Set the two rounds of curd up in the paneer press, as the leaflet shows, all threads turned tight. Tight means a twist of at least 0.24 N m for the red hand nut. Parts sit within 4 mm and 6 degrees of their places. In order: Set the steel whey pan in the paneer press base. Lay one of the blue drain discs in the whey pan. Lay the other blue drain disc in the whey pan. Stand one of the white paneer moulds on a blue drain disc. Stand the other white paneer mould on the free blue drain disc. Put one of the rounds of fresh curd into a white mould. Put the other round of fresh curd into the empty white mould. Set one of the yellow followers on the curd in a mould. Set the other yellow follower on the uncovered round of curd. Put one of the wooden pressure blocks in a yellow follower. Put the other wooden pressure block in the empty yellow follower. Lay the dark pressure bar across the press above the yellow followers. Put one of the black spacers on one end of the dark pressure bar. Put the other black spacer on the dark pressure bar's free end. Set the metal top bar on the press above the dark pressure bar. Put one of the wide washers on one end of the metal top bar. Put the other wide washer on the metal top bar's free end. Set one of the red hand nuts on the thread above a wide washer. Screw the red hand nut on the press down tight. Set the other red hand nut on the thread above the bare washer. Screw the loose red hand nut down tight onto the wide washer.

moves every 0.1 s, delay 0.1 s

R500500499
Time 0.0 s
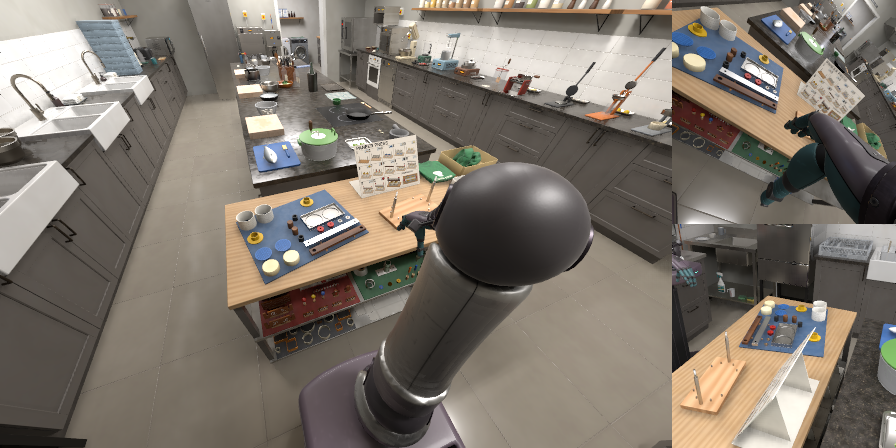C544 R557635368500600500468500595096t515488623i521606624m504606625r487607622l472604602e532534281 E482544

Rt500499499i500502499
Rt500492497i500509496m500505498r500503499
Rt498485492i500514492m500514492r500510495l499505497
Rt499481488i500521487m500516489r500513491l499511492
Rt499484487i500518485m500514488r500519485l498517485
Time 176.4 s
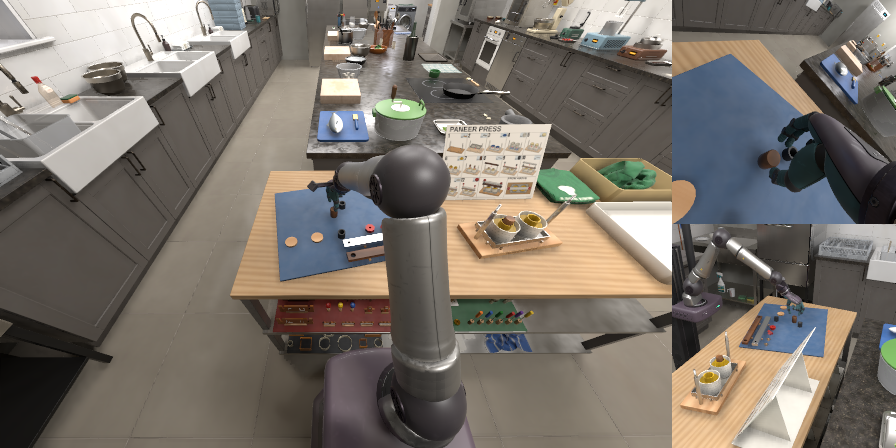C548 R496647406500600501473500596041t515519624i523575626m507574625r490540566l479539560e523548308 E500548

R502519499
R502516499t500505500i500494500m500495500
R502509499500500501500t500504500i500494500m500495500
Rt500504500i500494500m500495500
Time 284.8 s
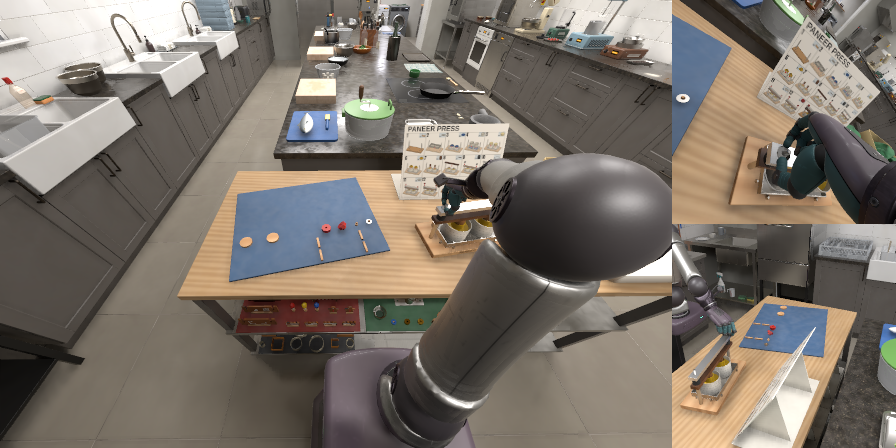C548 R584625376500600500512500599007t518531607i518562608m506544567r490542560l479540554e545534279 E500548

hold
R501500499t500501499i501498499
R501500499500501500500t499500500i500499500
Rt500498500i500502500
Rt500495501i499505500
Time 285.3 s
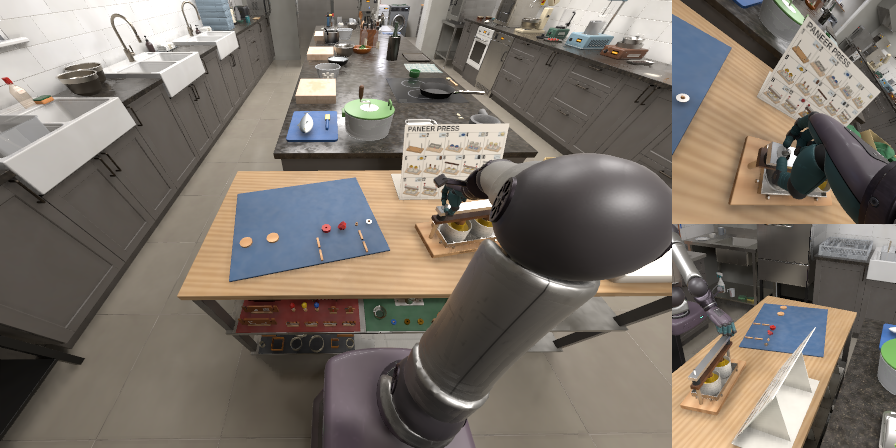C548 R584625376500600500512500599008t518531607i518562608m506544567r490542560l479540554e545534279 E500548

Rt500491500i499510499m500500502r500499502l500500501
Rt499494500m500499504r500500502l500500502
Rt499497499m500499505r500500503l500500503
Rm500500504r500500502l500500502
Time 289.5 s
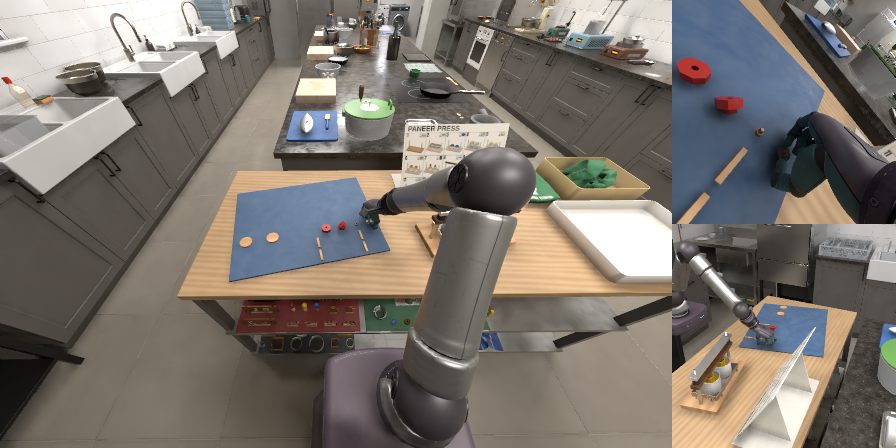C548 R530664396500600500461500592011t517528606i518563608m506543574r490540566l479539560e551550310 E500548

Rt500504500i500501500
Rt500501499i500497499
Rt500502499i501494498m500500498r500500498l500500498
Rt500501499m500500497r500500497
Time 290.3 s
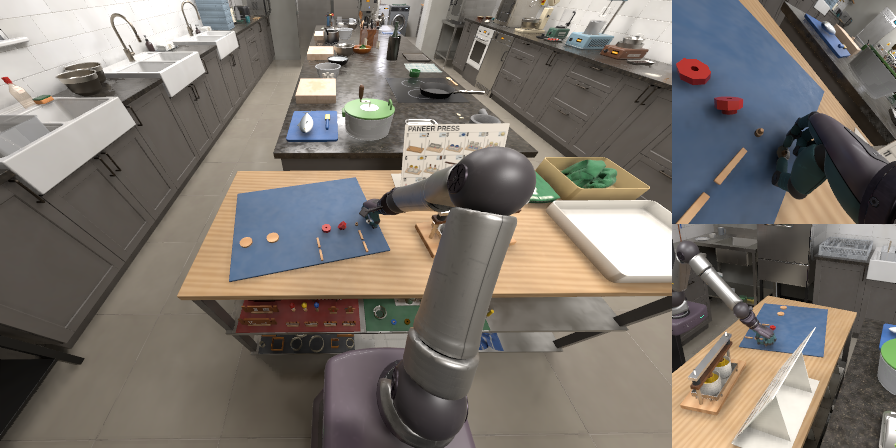C548 R530663396500600500461500592008t517530606i518562608m506543571r490540563l479540557e551549310 E500548

R501486499m500500497r500501498l500501498
R501482499m500501498l500501498
R502476499
R506463499500501501500r499501499
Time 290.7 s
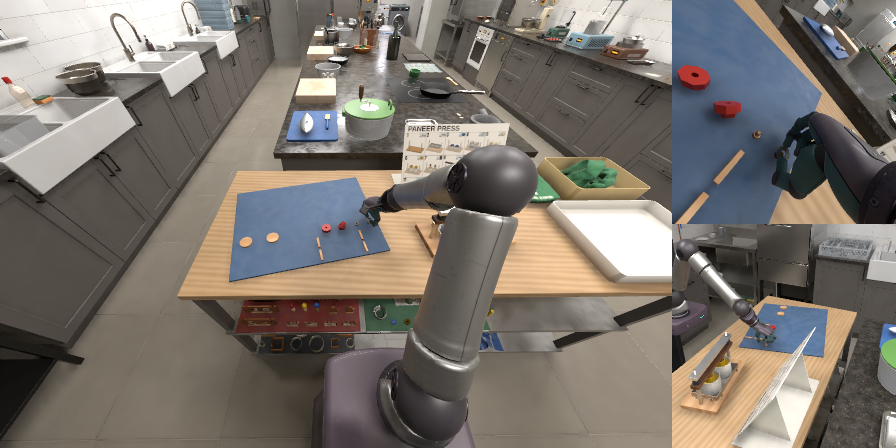C548 R530660396500600500461500592008t517530606i518562608m506544567r491541560l478540554e549548308 E500548

R512451498500502500500
R526444497500505500500
R539444495500508500500
R553450494500511500500
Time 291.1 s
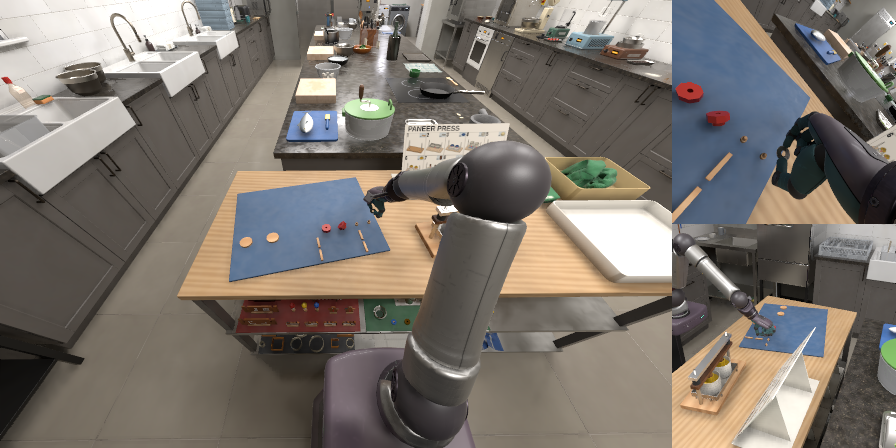C548 R533649396500600501462499592008t517530606i518562608m506544566r490542559l478541553e546542300 E500548

R562456494500512500500
R567464494500512500500
R570469493499512500500
R571473493499513500500
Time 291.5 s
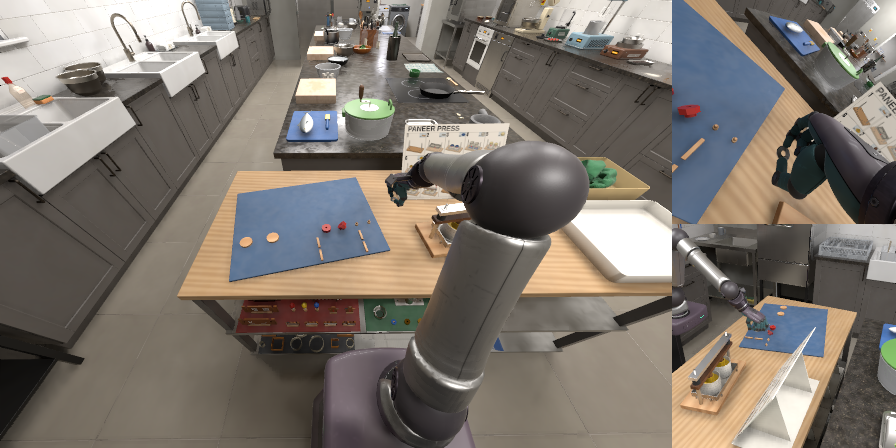C548 R549633395500600501473499596008t517530606i518562608m506544566r490542559l478541553e546538293 E500548

R572475493500513500500t501501499
R572475493500513500500
R573476493500513500500e510503503
R572476493500513500500m500500501
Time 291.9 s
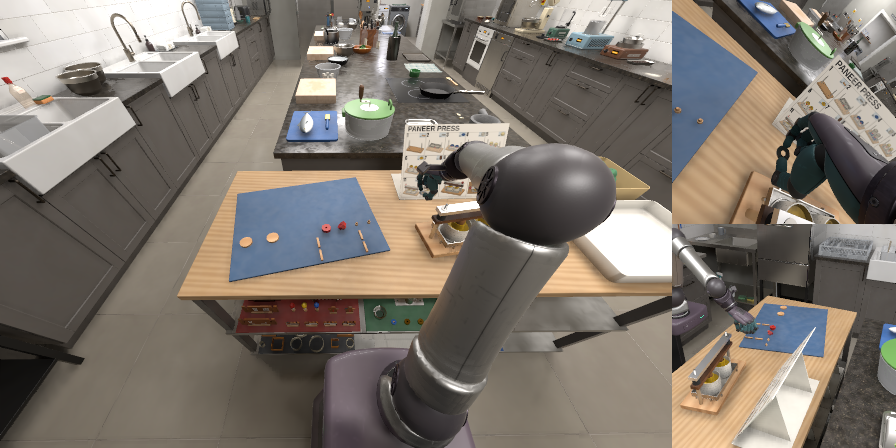C548 R574624393500600500488500599008t518530606i518562608m506544566r490542559l478541553e549538291 E500548

R573476493500514500500
R572476493500514500500
R573476493500514500500
R572476493500513500500
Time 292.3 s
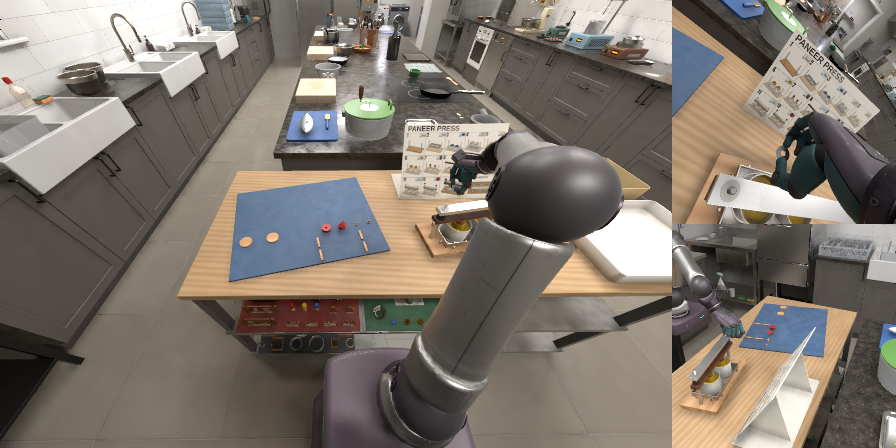C548 R594617392500600500501500600008t518530606i518562608m506544567r490542559l478541553e553540293 E500548

R572476493500513500500
R573478493500513499500
R573480493500513499500
R574486493500513499500
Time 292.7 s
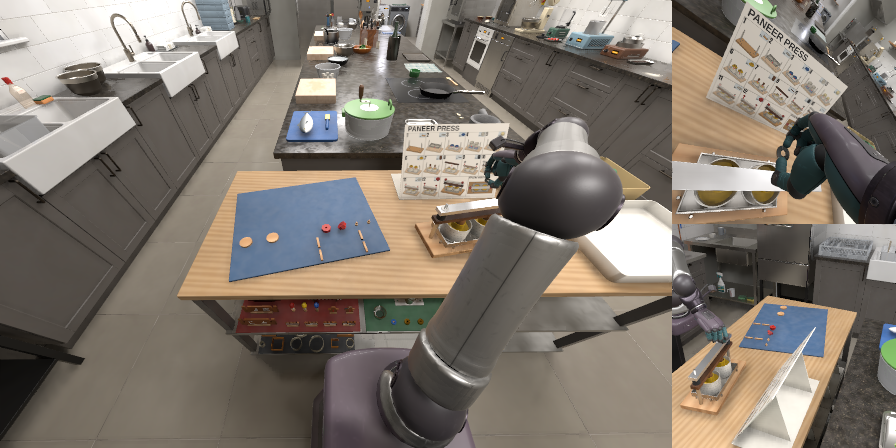C548 R617610390499600500516500599008t518530606i518562608m506544567r490542559l478541553e561544297 E500548

R573493493500513500500
R565507494501512500500
R553520494501510500500t499501499r500500501l501500501
R534526496501507500500t499502499
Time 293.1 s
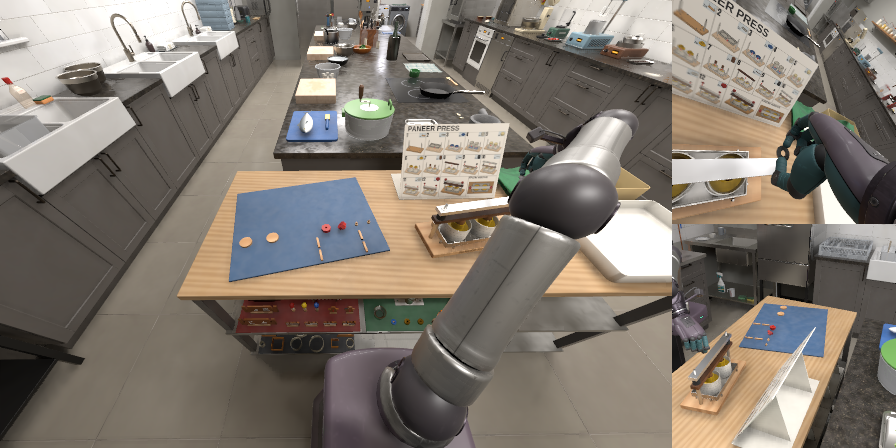C548 R640606388500600500530500596008t518530606i518562608m506544567r490542559l478541553e572552303 E500548

R518524497t499501499
R506515498500502499500
R501508499
hold
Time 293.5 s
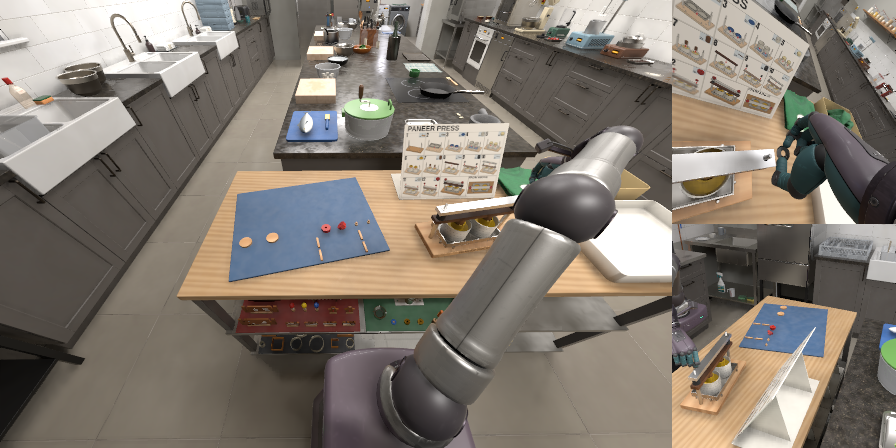C548 R652614387499600500537500593008t518530606i518562608m506544567r490542560l479541554e577556305 E500548

hold
R499499499
hold
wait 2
R498499499
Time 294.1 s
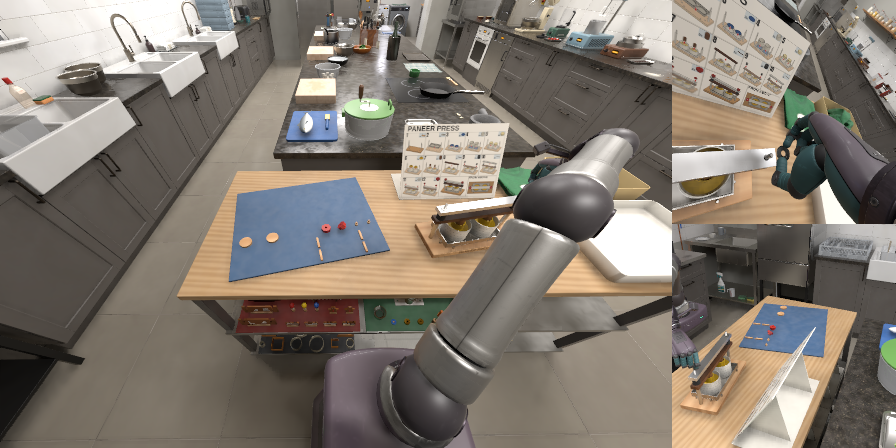C548 R652615388500600500537500593008t518530606i518562608m506544567r490542560l479541554e576556305 E500548

R497498499
hold
hold
hold
hold
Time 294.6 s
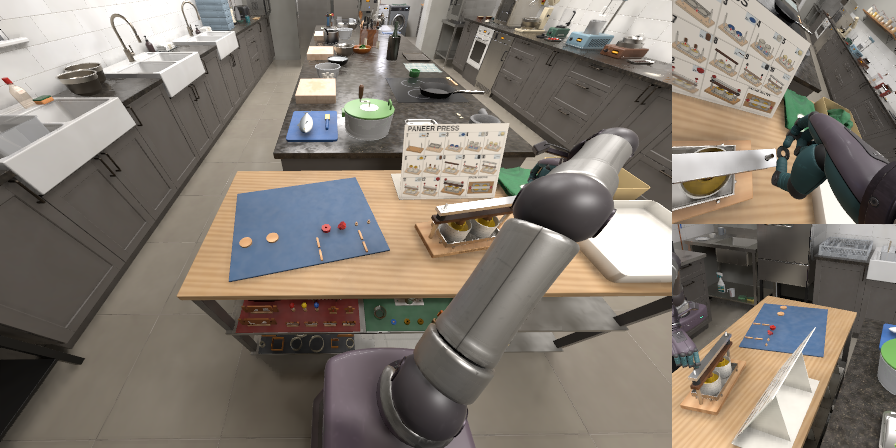C548 R651614388500600500537500593008t518530606i518562608m506544567r490542560l479541554e576556305 E500548

R499500499
R499502499
R498504499
R497505499
R497506499
R497506499
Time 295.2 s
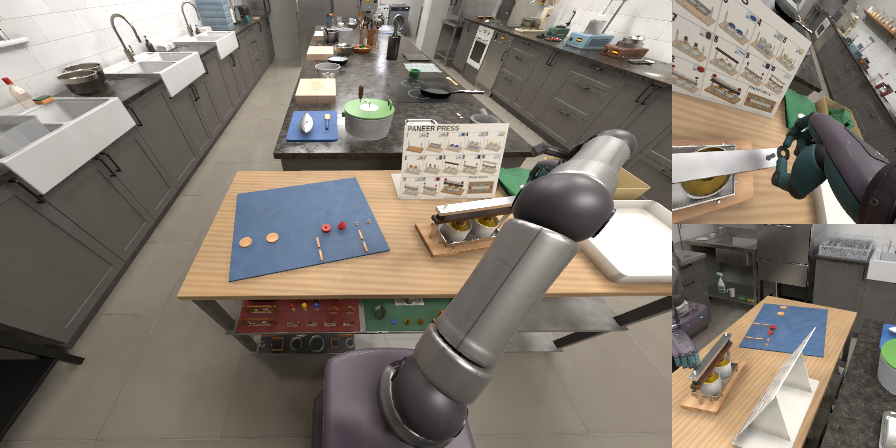C548 R651615388500600500537500593008t518530606i518562608m506544567r490542560l479541554e576556305 E500548

R498506499
R498507499
R498507499
R498507499
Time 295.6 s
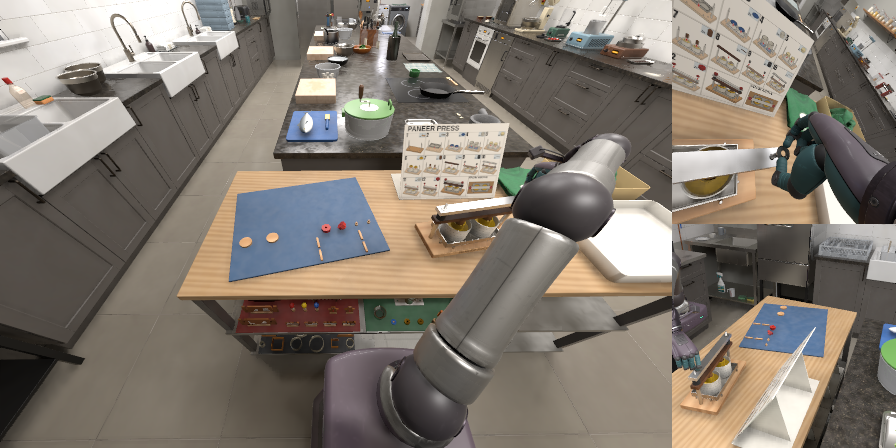C548 R651618388500600500537500593008t518530606i518562608m506544567r490542560l479541554e576556305 E500548

R498506500
R499506500
R499507499
R499507499
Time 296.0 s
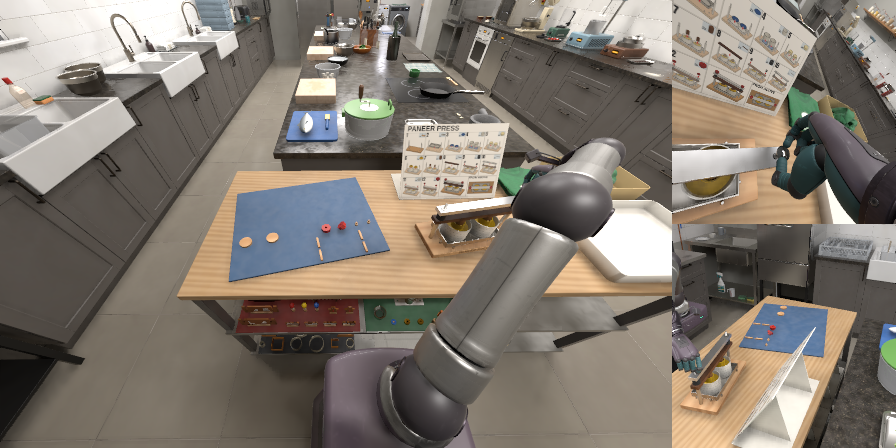C548 R650620388500600500537500593008t518530606i518562608m506544567r490542560l479541554e576556305 E500548

R499507498
R499506499
R499506499
R499506499
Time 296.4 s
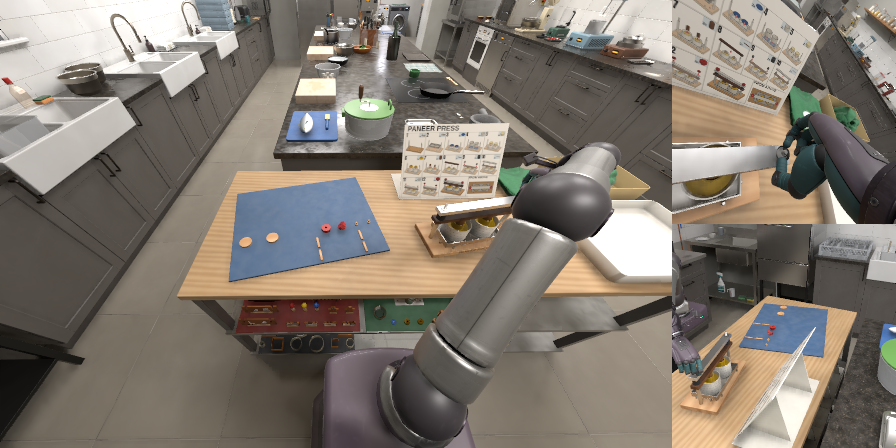C548 R650623388500600500537500593008t518530606i518562608m506544567r490542560l479541554e576556305 E500548

hold
R499502499
hold
R499500499
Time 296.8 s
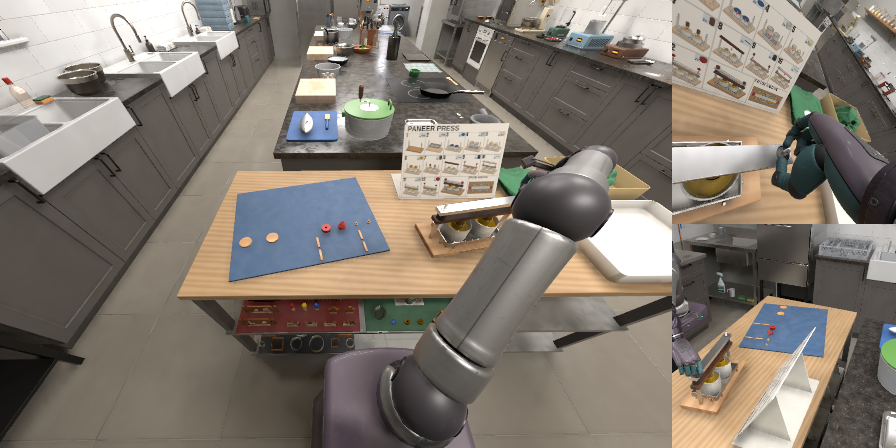C548 R650625388500600500537500593008t518530606i518562608m506544567r490542560l479541554e576557305 E500548

hold
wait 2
Ri500497499
Rt500501500i500499500
Rt500499500i500501500
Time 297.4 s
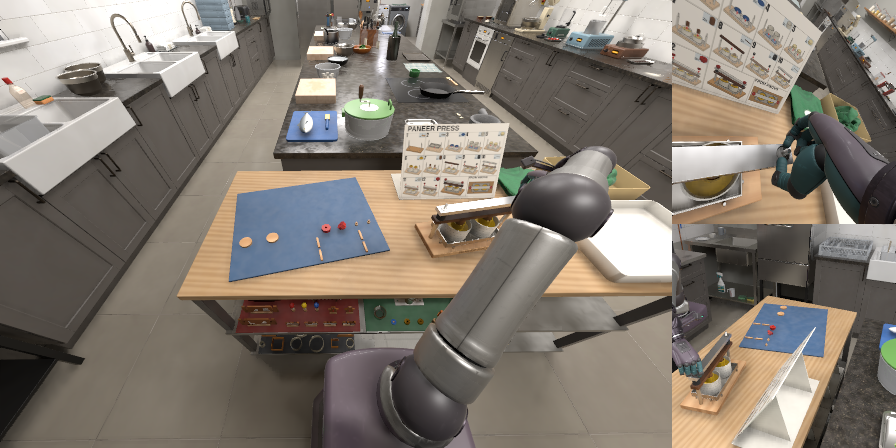C548 R650625388500600500537500593008t518530606i518562608m506544567r490542560l479541554e576557305 E500548

R499499499500501500500t500496501i500503500
Rt500494500i500506499
R499499499500500500500t499493501i499509500m500499503r500500502l500500502
Rt499496500m500499505r500500503
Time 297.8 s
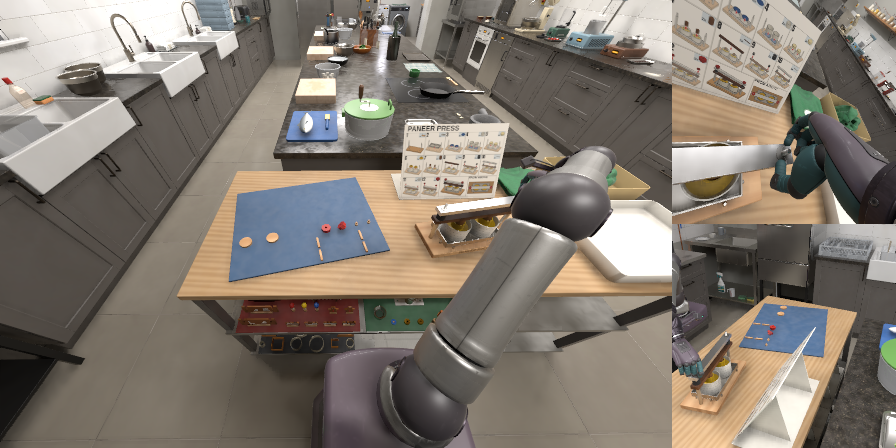C548 R650625388500600500538500593014t518526607i518565608m506544567r490542560l479541554e576557305 E500548

Ri499503500m500500505r500500502
Rt500500499m500500504r500500502l500500502
R500498499r500500502
R500493499
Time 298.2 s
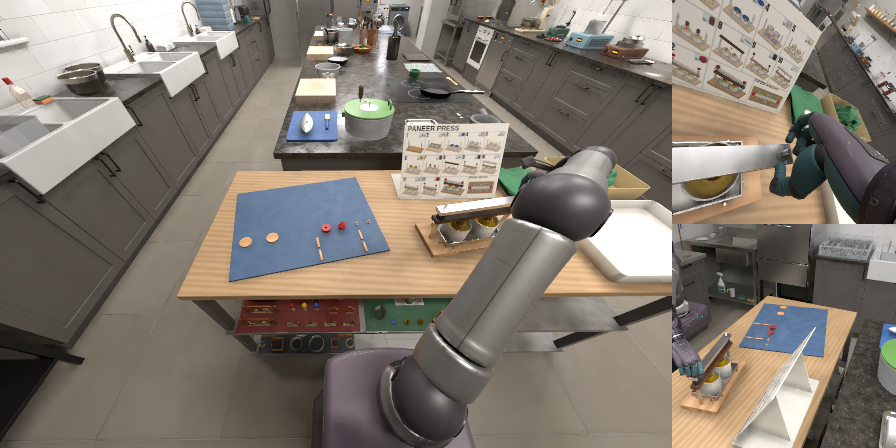C548 R650625388500600500537500593020t517522607i517571608m506544573r490542563l478541557e576557305 E500548

R499488499r500500501l500499501
R499479498r500499501
R499473498
R499472499r500499501l501500501
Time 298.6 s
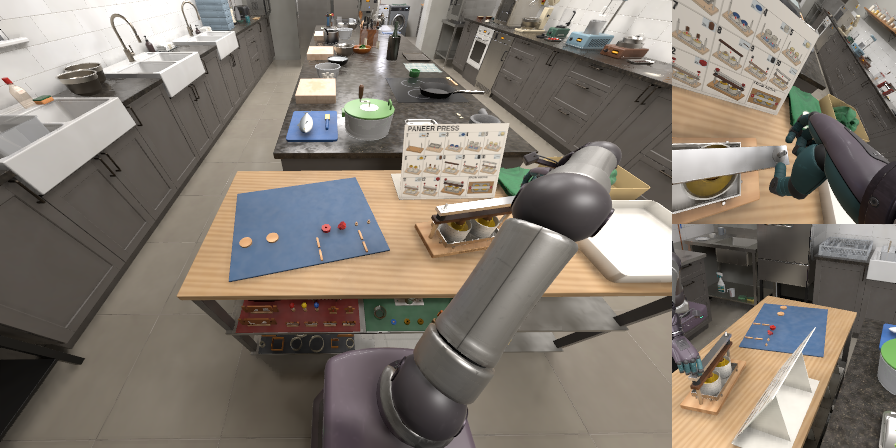C548 R650621388500600500537500593020t517522606i517571608m506543574r490541565l478540558e576556305 E500548

R499476499r500499501
R499483499l501499501
hold
hold
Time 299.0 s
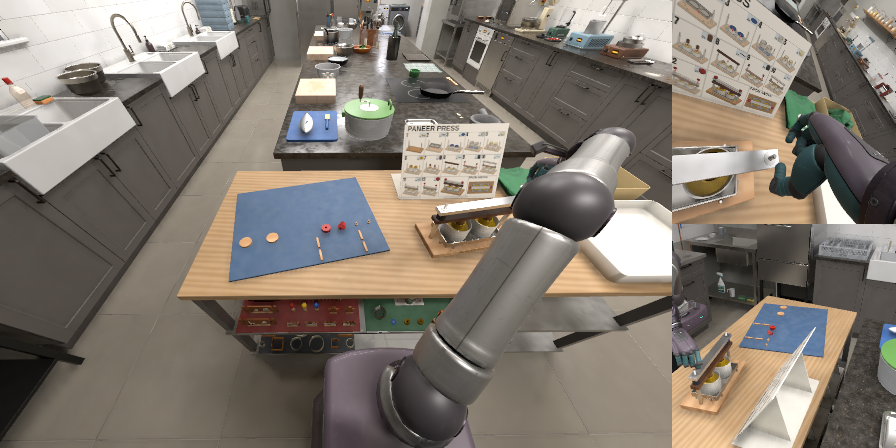C548 R650614388500600500537500593020t517522606i517571608m506543574r490540566l479539559e575555304 E500548

hold
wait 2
Rt500498504i499504505
Rt501490513i498514514
Rt502477517i498526516
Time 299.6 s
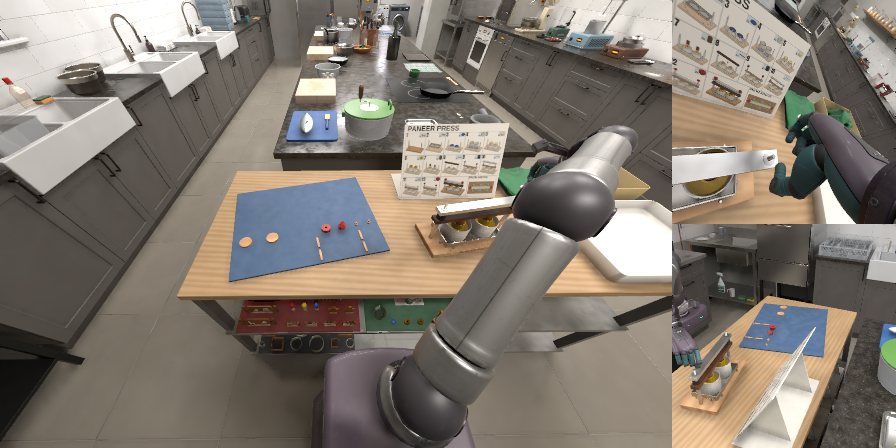C548 R650613388500600500537500593021t517522607i516573609m506543574r490540566l479539560e575555304 E500548

Rt498470511i500527508
Rt498477503
Rt498489499i501507499
Rt499496499
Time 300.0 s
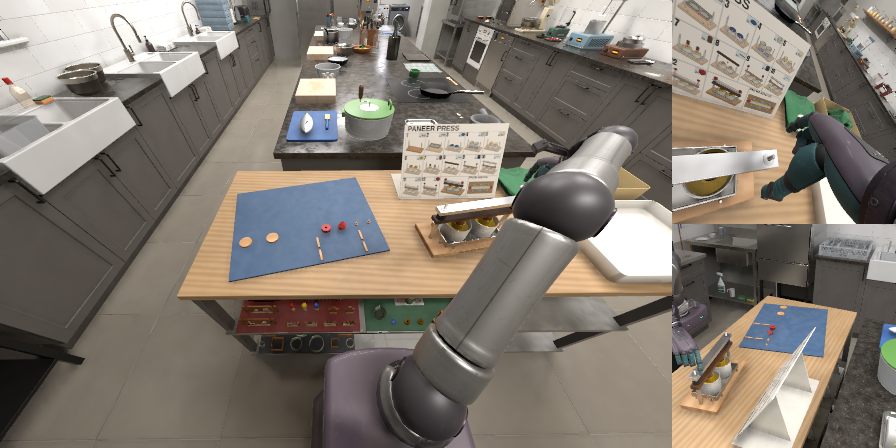C548 R650613388500600500537500593067t516491624i515603624m506543574r490540566l479539560e575555304 E500548

hold
hold
R499494499
R499486499
R499471499e498499502
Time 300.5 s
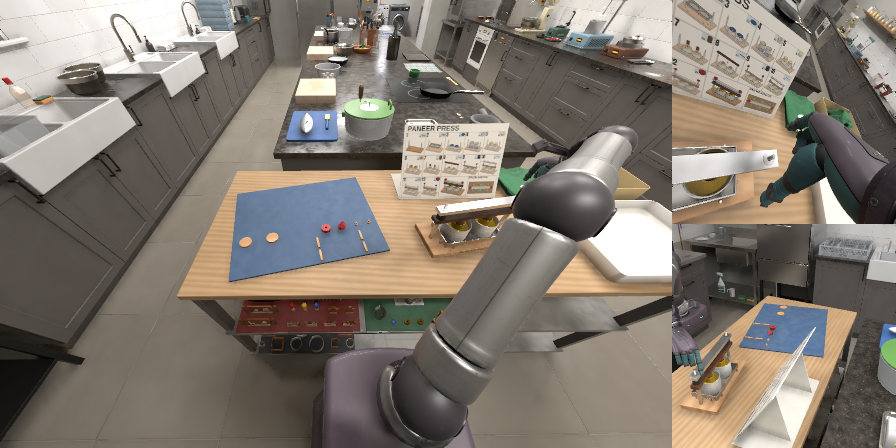C548 R650613388500600500537500593072t515487623i515606624m506543574r490540566l479539560e575555304 E500548

R496458499t500505501i500495501e497498501
R484452499500499499500t500512502i500488502e487491498
R470454499499499498500t500516501i500485501
R452467500499499496500t500513500i500487500
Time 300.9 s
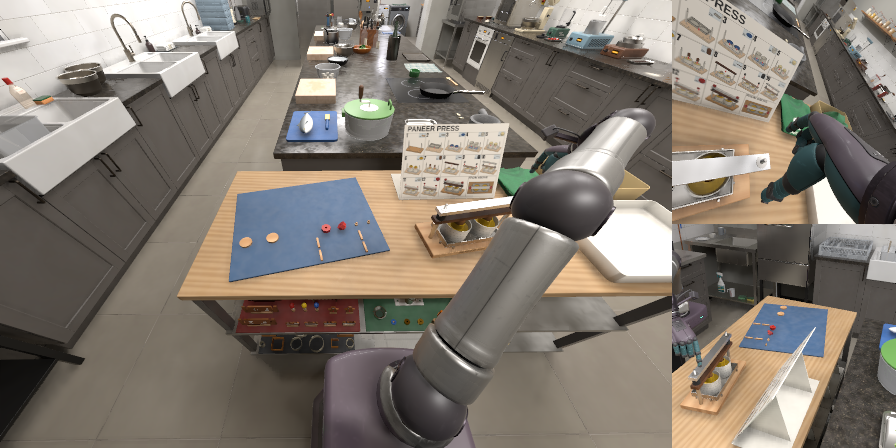C548 R649603388500600500537500593063t515493624i515599625m506543574r490540566l479539560e574554304 E500548

R439484499498500495500t500510500i500488500
R431501500498500494500t500513500i500488500
R429512499498499494500t500506500i500496500
R429518499498499495500t500502500i500497500
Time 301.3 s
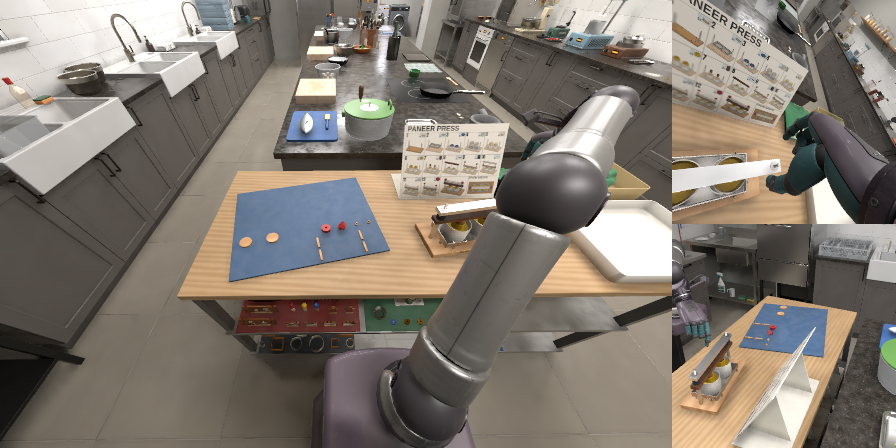C548 R633596388505600499537499593038t515510625i515582625m506543574r490540566l479539560e560545300 E500548

R430522499498499495500t500502500i500497500
R430523500498499495500
R430525500498499495500t500504500
R430525500498499495500t500504500i500495500
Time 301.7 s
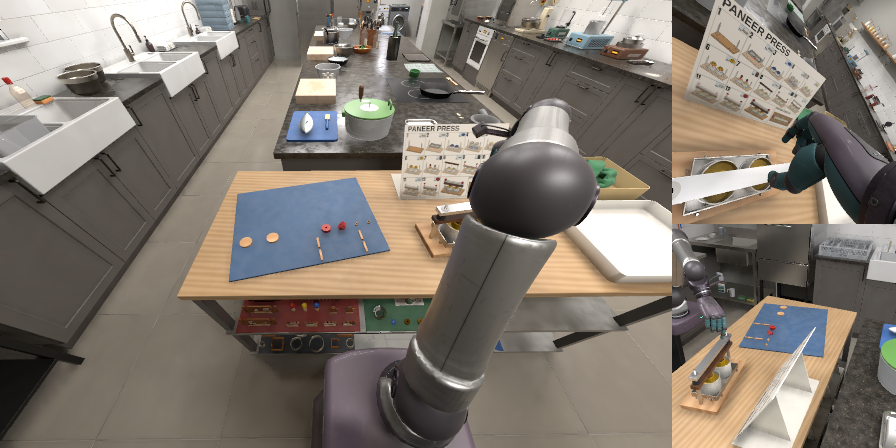C548 R614601388510599497536499593032t515514625i515578625m506543574r490540566l479539560e546539293 E500548

R430525500498499495500t500501500i499500500
R430524500498499494500
R430524500497499494500i500502500
R430524500497499494500
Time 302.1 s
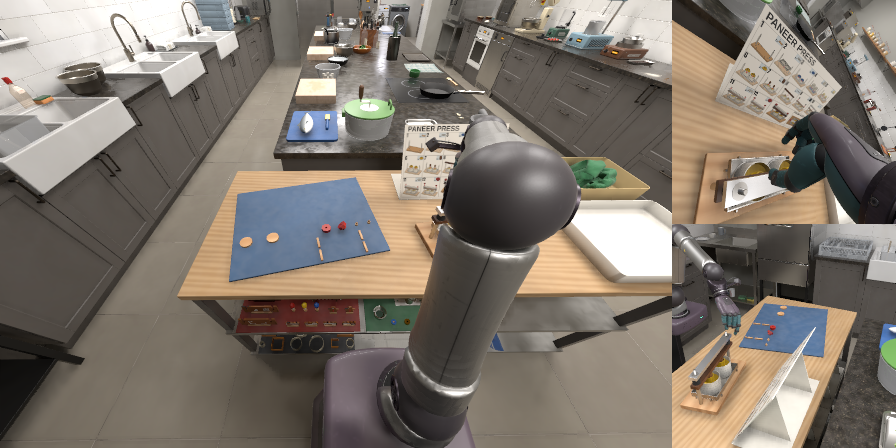C548 R589610388517598495535499594028t515517625i515576625m506543574r490540566l479539560e536536287 E500548

R431525500498500495500
R431525500498500495500
R431525500498499495500
R431525499498499495500
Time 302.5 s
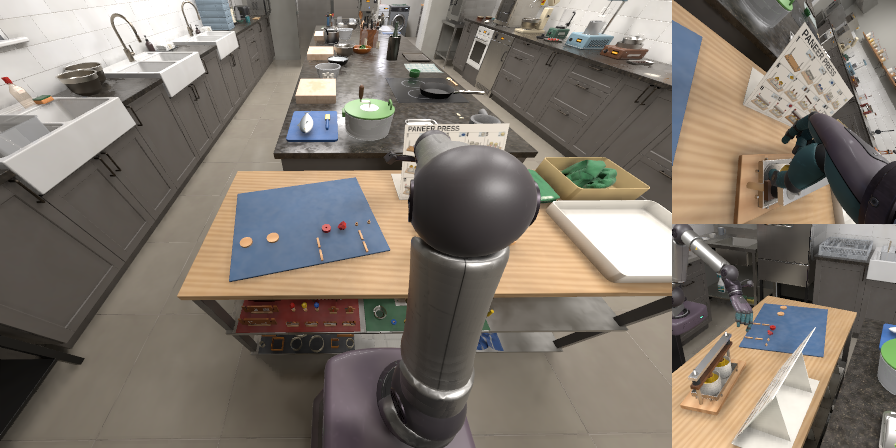C548 R567618389523597492535499594029t515516625i515577625m506543574r490540566l479539560e527536286 E500548

R431525499498499495500e461510505
R431525500498500495500e459512506
R431524500498500495500
R432524500498500495500
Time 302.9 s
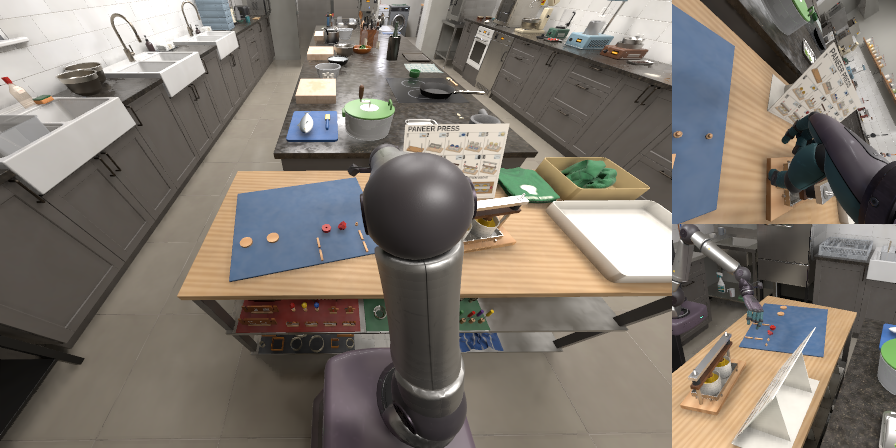C548 R545626389528595490534500594029t515516625i515577625m506543574r490540566l479539560e515538287 E500548

R432525500498499495500
R432526500498499495500
R433527500499499496500
R439530499499499496500
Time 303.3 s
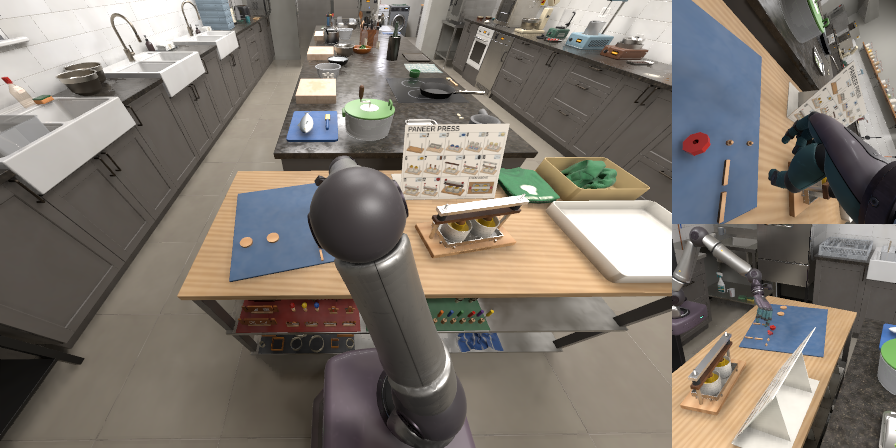C548 R523634389534593488533500594029t515516625i515577625m506543574r490540566l479539560e503544289 E500548

R447532499499499497500
R462530499
R477524499499500499500
R490515499
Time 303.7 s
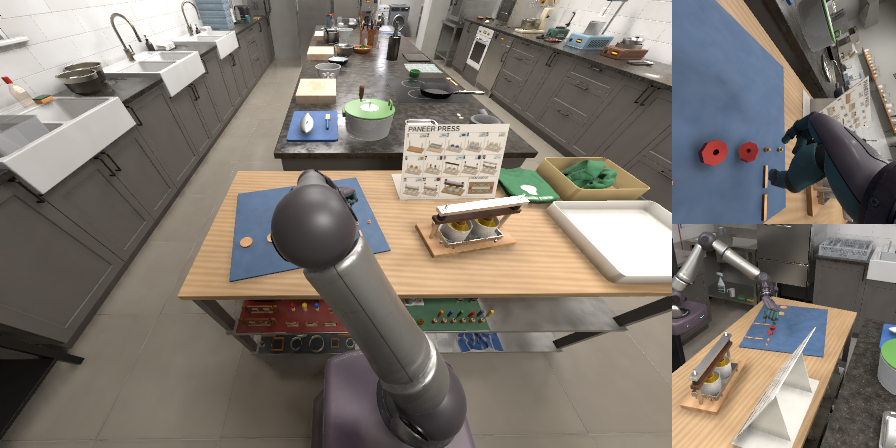C548 R506644389538592487532500595029t515516625i515577625m506543574r490540566l479539560e492552292 E500548

hold
hold
hold
hold
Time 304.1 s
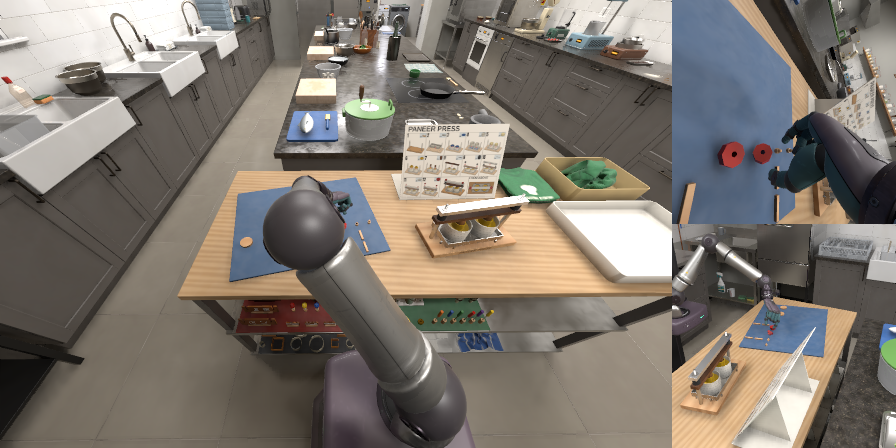C548 R503648389538592487533500595029t515516625i515577625m506543574r490540566l479539560e489554293 E500548

hold
hold
hold
R503500500
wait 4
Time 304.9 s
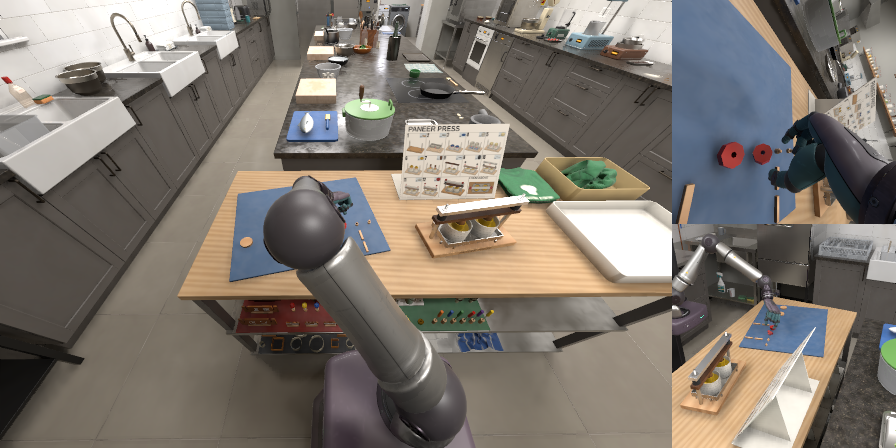C548 R503648389538592487533500595029t515516625i515577625m506543574r490540566l479539560e489554293 E500548

R501504499500501500500
R501510500500502500500
R500518500
R500523500500502500500
R501523500
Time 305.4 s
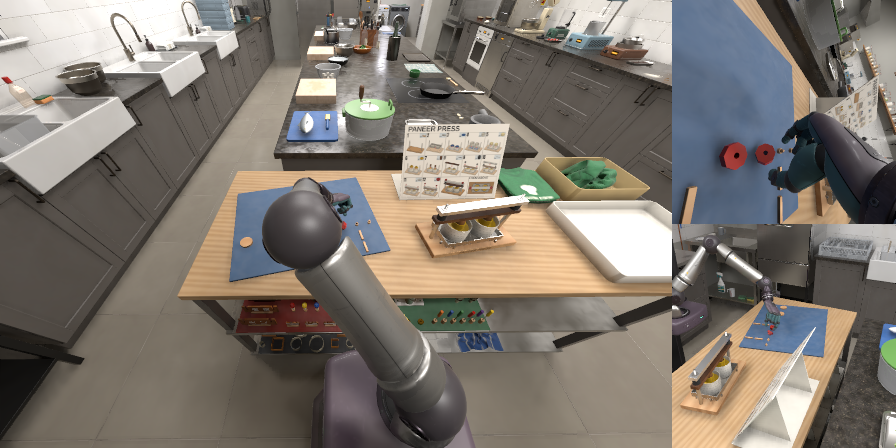C548 R503651389538592486534500594029t515516625i515577625m506543574r490540566l479539560e488556294 E500548

R501519500t500506500i500495500
R501513499501500500500
R501506499t500506500i500495500
Rt500505500i500495500
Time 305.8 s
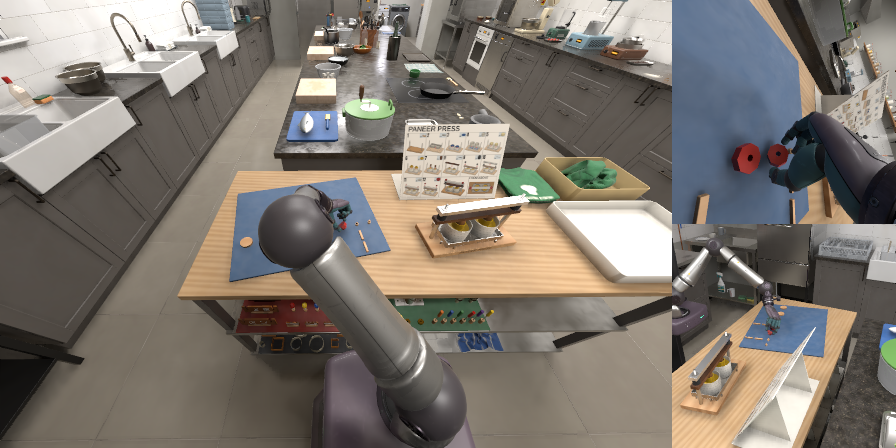C548 R503658389538592486535500594023t515520625i515573625m506543574r490540566l479539560e485559297 E500548

Rt500505500i500495500
Rt500505500i500495500
Rt500503499i500497499
Rt501508498i501492498m500500498r500501498l500501498
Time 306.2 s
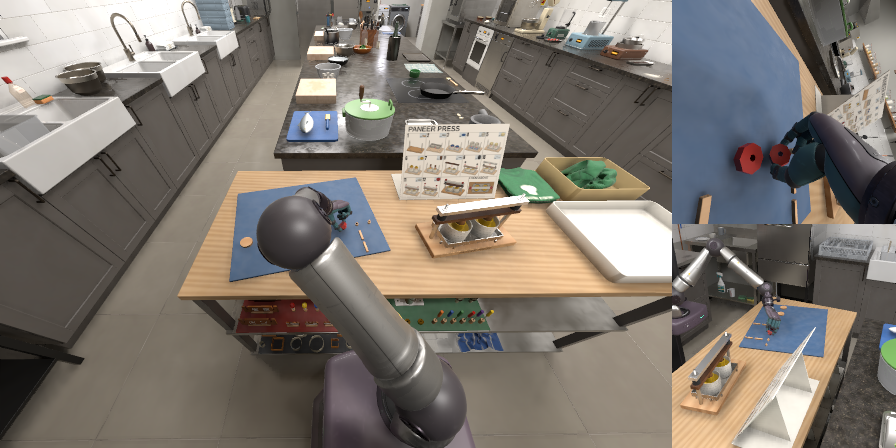C548 R503658389538592486535499594017t515524625i515570626m506543574r490540566l479539560e485560297 E500548

Rt501513497i502487497m500500497r500500497l501500497
Rt501513497m500500497r500500497l501500497
Rt500514497i501487497m500500497r500500497l501500497
Rt501514497m500500497r500500497
Rm500500497r500500497l500500498
